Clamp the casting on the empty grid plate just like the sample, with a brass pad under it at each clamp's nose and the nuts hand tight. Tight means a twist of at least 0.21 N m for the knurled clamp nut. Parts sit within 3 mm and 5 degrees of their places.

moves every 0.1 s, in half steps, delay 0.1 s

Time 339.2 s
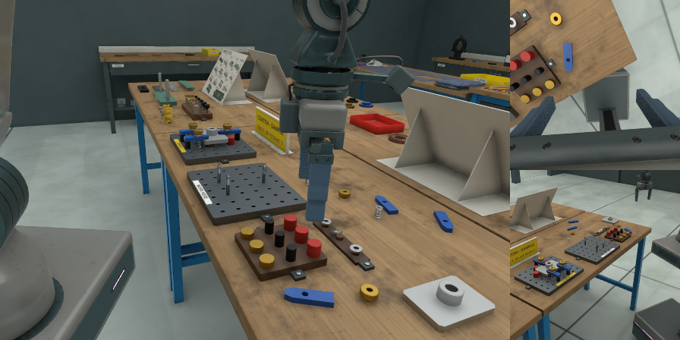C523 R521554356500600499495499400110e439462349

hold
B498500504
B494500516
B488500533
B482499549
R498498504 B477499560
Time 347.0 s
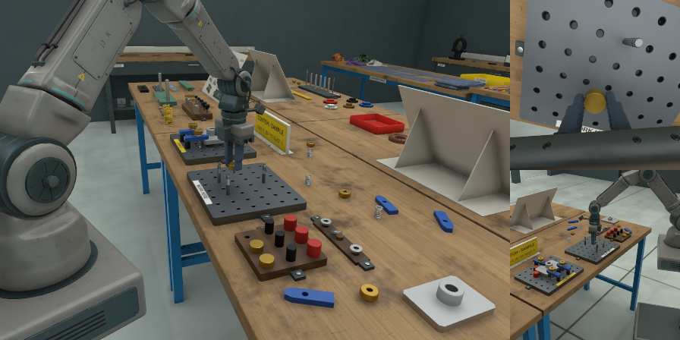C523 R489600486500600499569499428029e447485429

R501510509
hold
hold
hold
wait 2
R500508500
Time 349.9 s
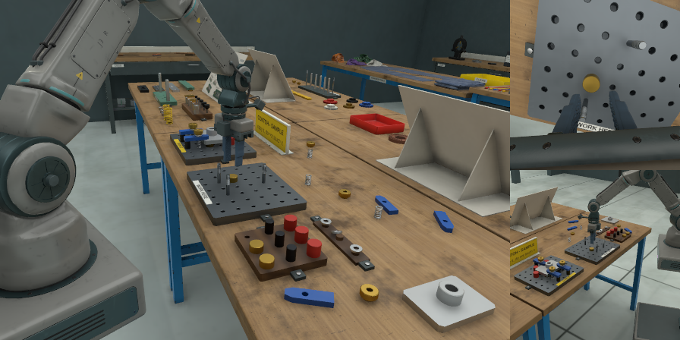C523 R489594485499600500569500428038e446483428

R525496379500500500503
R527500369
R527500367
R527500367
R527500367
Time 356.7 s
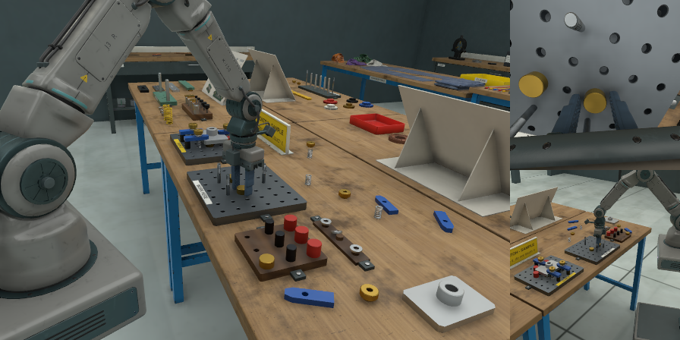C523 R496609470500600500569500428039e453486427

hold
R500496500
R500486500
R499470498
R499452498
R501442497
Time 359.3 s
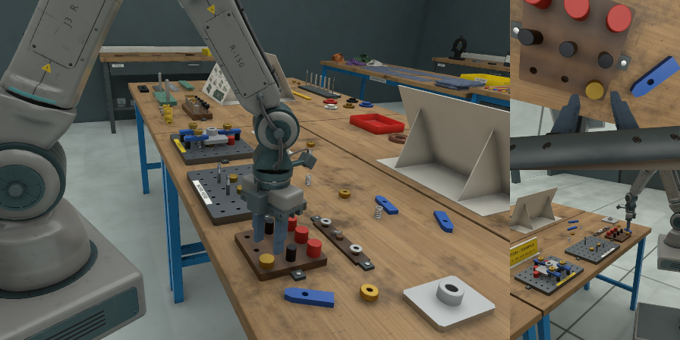C523 R510600394500600500569500428041e458470388

R500540500
R501536502499500498500
R500528500
R500518500
hold
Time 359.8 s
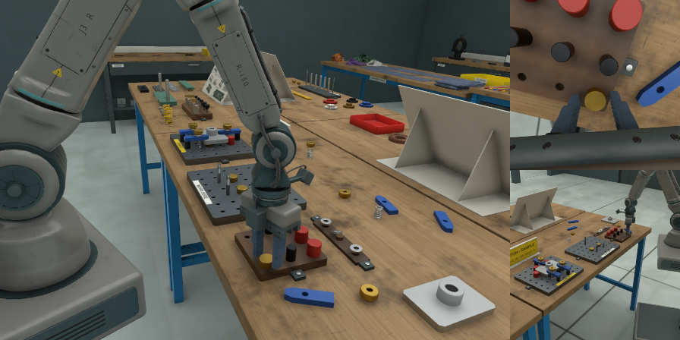C523 R510609394500600500569500428041e465474390

R500502500500500500460
hold
R500500500
hold
R500498500
R500488500
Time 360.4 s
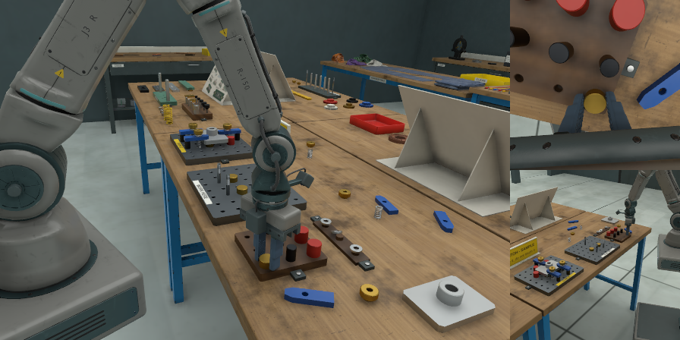C523 R510610394500600500569500428029e466475390

R500472500
R500446500
R498430504
R497442515
R497470534
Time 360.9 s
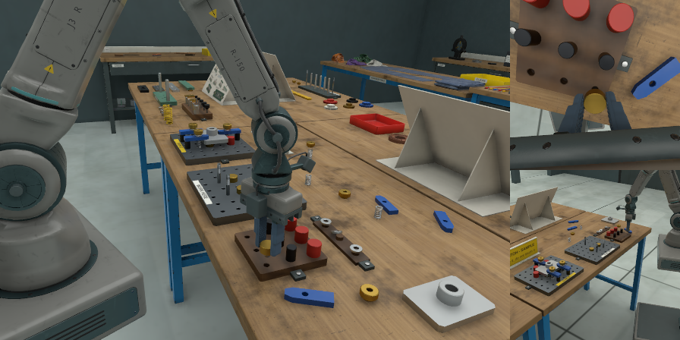C523 R510600394500600500569499428029e458470388

R496490569
R491496602
R488500627
R486502637
R487500641
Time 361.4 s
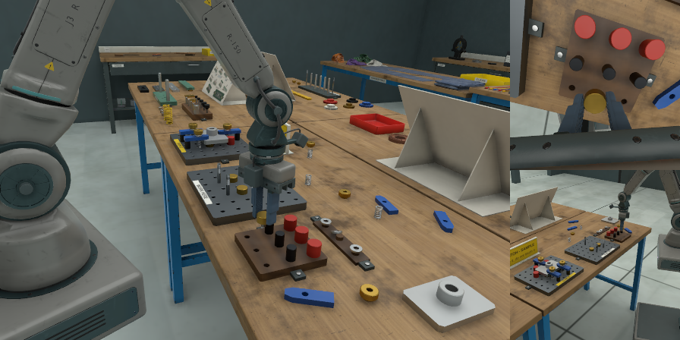C523 R508596414500600499569499428029e454470396

R487500641e494524570
R487500641
R487500641
R488500640
R488502636
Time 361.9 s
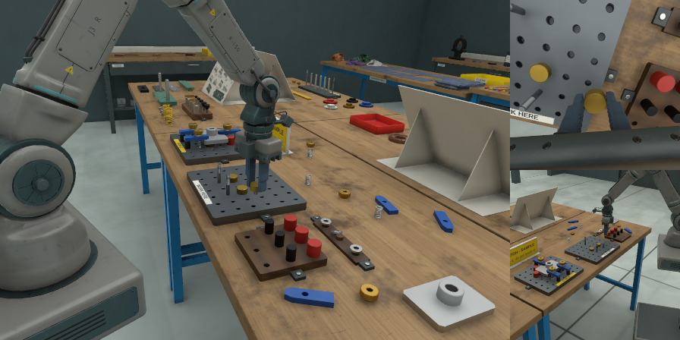C523 R505596452500600499569499428029e453477414

R488512624
R491522604
R493528568503500501500
R498526536
R500514512
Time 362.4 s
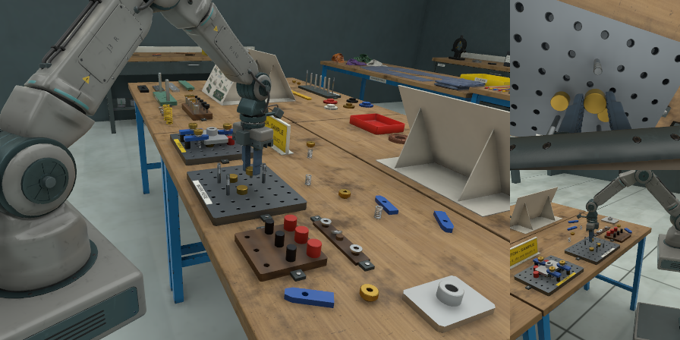C523 R502601481500600499569499428029e453489430

hold
hold
hold
hold
R502508499
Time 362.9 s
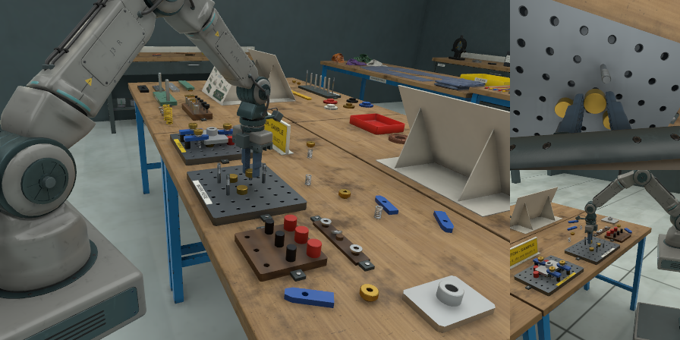C523 R502602483500600500569500428029e454490431

R501514497
R501516497
R500512500
R500514500
R500520500
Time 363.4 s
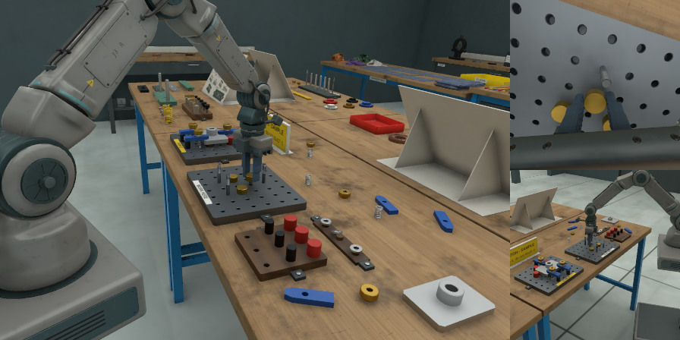C523 R502606483500600500569500428029e455491432

R501518497
R502512499
hold
R500502500
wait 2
R500502500498500501510
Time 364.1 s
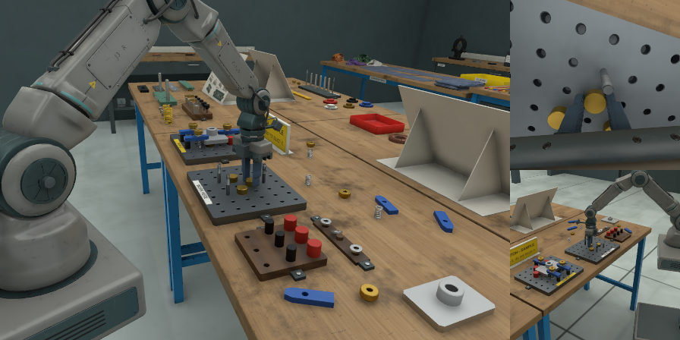C523 R502609483500600500569500428029e456493433

R500502500498500501509
hold
hold
R499492498
R500482500
